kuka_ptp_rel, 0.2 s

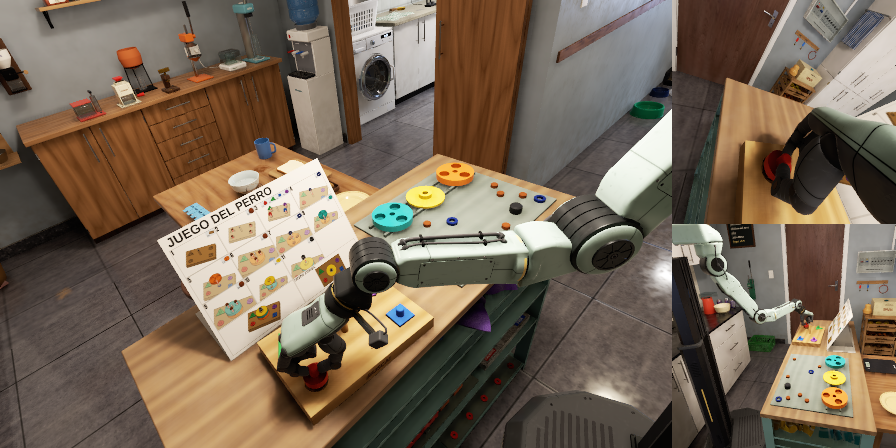R joints -29 27 70 2 -57 -3, 674 363 959, 4 3 -100, 85 53 5, 4, tips 22 39 128, 24 70 131, 8 54 76, -13 52 68. Torso joints 809. Base. Camera 388 665 1590, 42 -69 -59, -89 -43 -13

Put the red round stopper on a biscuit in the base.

PTP_REL {A1 0.09, A2 0.18, A3 -1.14, A4 0.10, A5 0.95, A6 -0.16}
GRIP(0.0)
